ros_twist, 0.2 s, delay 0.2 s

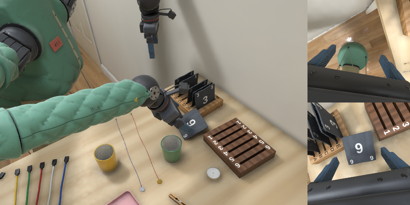R 673 -324 72, 47 33 -82, 45 -89 -10, 106. L 542 21 134, 0 0 -100, 0 -100 0, 110. Camera 708 -929 684, -15 73 -66, 99 12 -10

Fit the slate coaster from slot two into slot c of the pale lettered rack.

right_twist: {linear: {x: -0.001, y: 0.001, z: 0.002}, angular: {x: 0.00, y: 0.00, z: 0.00}}
right_gripper: {position: 0.106}
left_twist: {linear: {x: -0.002, y: 0.002, z: 0.002}, angular: {x: 0.00, y: 0.00, z: 0.00}}
left_gripper: {position: 0.110}
